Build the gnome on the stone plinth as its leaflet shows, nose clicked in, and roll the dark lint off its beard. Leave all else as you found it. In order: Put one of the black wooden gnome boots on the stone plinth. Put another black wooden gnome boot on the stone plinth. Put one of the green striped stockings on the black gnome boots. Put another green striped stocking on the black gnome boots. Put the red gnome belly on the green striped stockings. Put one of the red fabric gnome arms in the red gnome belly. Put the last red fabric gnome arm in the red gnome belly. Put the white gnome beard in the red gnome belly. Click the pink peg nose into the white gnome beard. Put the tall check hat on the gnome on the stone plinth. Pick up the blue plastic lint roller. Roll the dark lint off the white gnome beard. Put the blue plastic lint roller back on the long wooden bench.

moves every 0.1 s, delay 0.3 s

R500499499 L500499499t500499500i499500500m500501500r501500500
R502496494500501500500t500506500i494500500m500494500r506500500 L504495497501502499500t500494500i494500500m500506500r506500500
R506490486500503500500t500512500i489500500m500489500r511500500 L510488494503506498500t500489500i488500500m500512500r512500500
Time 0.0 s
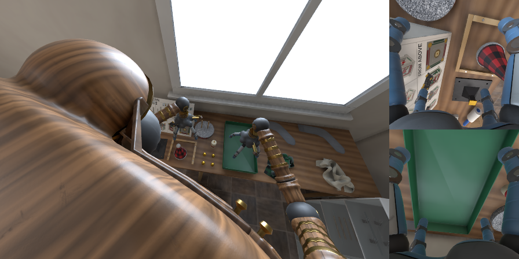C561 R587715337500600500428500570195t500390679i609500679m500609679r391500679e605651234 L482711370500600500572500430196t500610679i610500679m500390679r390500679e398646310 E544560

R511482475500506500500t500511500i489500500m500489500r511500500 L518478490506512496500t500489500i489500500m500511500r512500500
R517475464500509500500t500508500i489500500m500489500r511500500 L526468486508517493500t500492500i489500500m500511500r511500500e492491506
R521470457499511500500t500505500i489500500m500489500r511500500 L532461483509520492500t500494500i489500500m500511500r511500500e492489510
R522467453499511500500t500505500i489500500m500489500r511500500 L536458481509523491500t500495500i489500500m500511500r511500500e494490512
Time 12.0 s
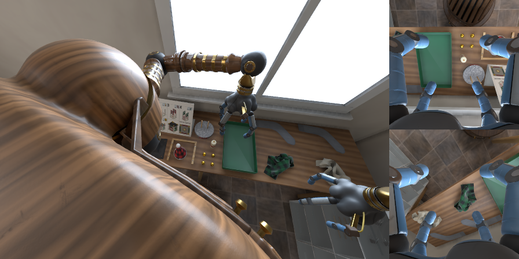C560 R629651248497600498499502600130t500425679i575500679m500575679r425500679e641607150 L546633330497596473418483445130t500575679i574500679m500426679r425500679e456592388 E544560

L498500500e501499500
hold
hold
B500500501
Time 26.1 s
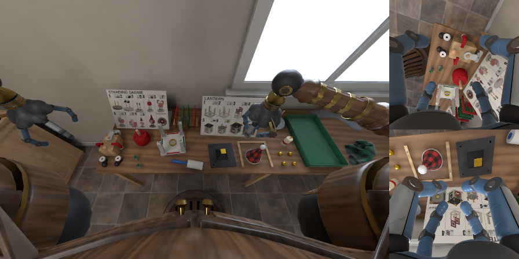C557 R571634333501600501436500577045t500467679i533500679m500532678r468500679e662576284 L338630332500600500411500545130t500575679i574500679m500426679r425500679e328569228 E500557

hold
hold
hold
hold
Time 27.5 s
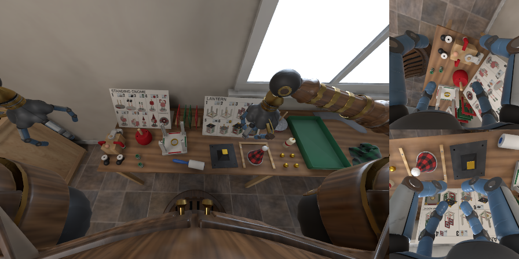C557 R569634331500600500436500577045t500467679i533500679m500532678r468500679e662577283 L338630332500600500411500545130t500575679i574500679m500426679r425500679e328569230 E500557

B505517568
B505516567
B505514562
B504512552
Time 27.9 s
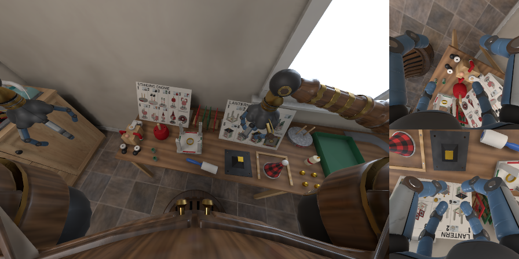C557 R569634331500600500436500577045t500467679i533500679m500532678r468500679e664577280 L338630332500600500411500545130t500575679i574500679m500426679r425500679e329569232 E500557

B503510539
B502506524
hold
hold
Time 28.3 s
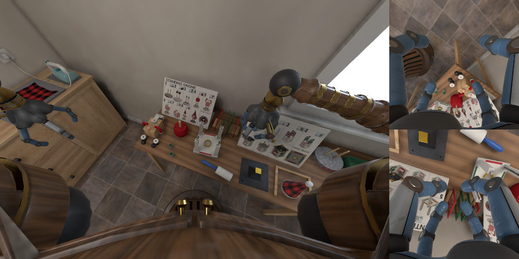C557 R569633331500600500436501577045t500467679i533500679m500532678r468500679e664576283 L338630332501600500411500545130t500575679i574500679m500426679r425500679e329569230 E500557

hold
hold
hold
hold
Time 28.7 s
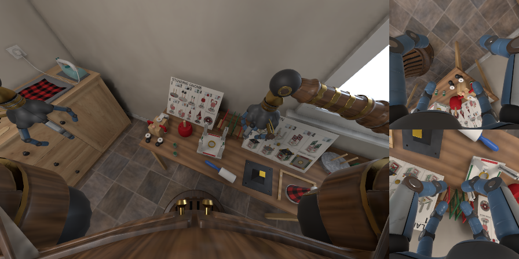C557 R570634331500600500436500577045t500467679i533500679m500532678r468500679e662576285 L338630332500600500411500545130t500575679i574500679m500426679r425500679e328569228 E500557

hold
hold
hold
R501489499t500501499i499500500r501500500
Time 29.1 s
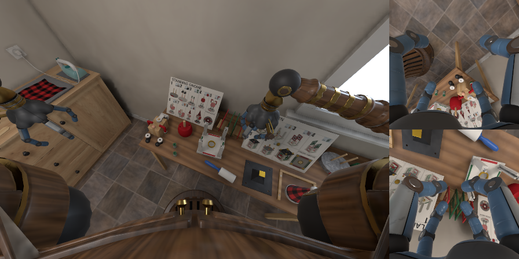C557 R569634331500600500436500577045t500467679i533500679m500532678r468500679e662576285 L338630332500600500411500545130t500575679i574500679m500426679r425500679e328569228 E500557

R499479499t500505498i495500498m500496498r505500498e501474505
R489473501500502500500t500501500i499500500m500499500r501500500e498459515
R477475503501505501500t500502499i497500499m500497499r503500499e489468526
R462496507502508502500t500505498i493500497m500493497r507500497e480492538
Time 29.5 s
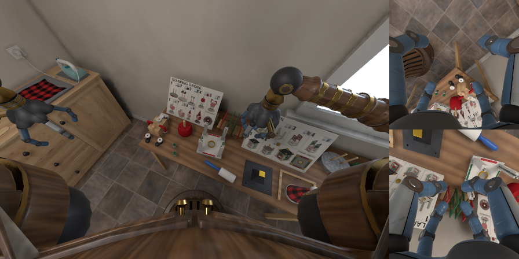C557 R569630331500600500436500577045t500468679i532500679m500532678r468500679e662575286 L338630332500600500411500545130t500575679i574500679m500426679r425500679e328569228 E500557

R451518510503510503500t500499501i501500501m500501501r499500501e470510548
R446529510502510503500e463519552
R446529510503511503500e460520549
R446530509504511503500e458522545
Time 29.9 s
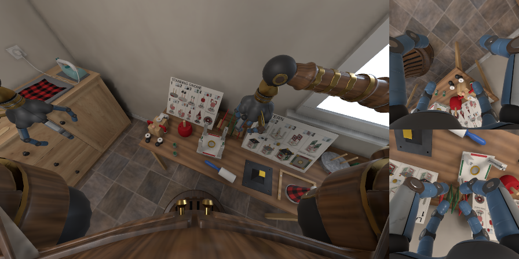C557 R556625334499600502444498583034t500473677i527500676m500527676r474500676e657563297 L338629332500600500411500545130t500575679i574500679m500426679r425500679e328568229 E500557

R445530508504511503500e456525542
R446529509503511503500e453526538
R446529509503511503500e451526534
R446529510504510503500e449526530
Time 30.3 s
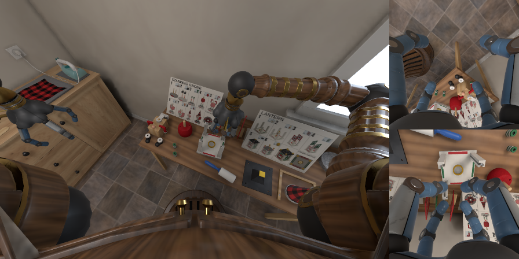C557 R532639339497600507458493591042t500469679i531500679m500531679r469500679e640571318 L338630332500600500411500545130t500575679i574500679m500426679r425500679e328569228 E500557

R445530509504510503500e448526526
R445530509504511504500e448526521
R446529509504511504500e447525517
R446529509504511503500e446525514
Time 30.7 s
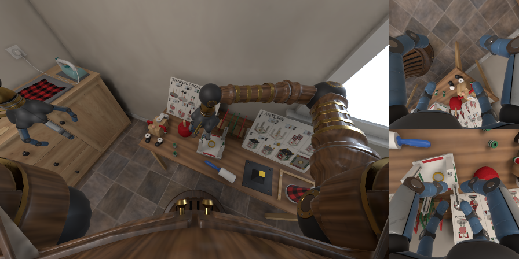C557 R508651344496599511474488596042t500469679i531500679m500531679r469500679e618581335 L338630332500600500411500545130t500575679i574500679m500426679r425500679e328569228 E500557

R446530509504511503500e445525510
R446530509504511503500e446523507
R446529510504511503500e445521504
R446529510504510503500e445522500
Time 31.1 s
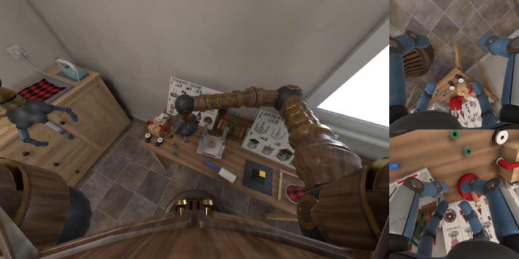C557 R480666350495598517494483598042t500469679i531500679m500531679r469500679e588594344 L338630332500600500411500545130t500575679i574500679m500426679r425500679e329569228 E500557

R446529509504510504500
R450527508504510503500e450526491
R457524508504509503500e455521490
R468518506504506503500e467512492
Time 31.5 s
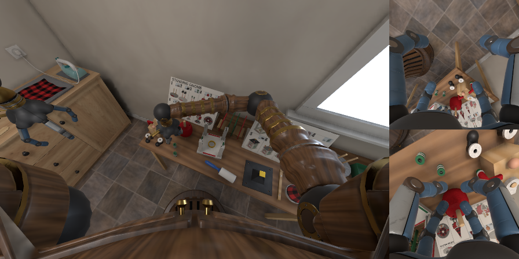C557 R456678355495597522511479597042t500469679i531500679m500531679r469500679e564603345 L339630332500600500411500545130t500575679i574500679m500426679r425500679e329569228 E500557

R480512503503504502500
R491505501
hold
hold
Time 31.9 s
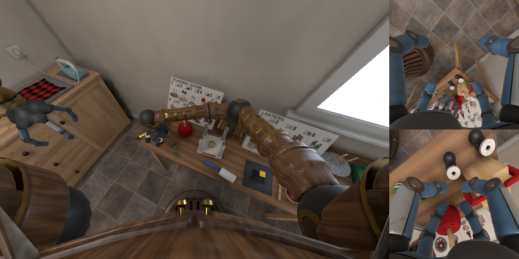C557 R442686358495597526520476595042t500469679i531500679m500531679r469500679e551609342 L339630332500600500411500545130t500575679i574500679m500426679r425500679e329569228 E500557

hold
R500508499
R499517500
R499526501
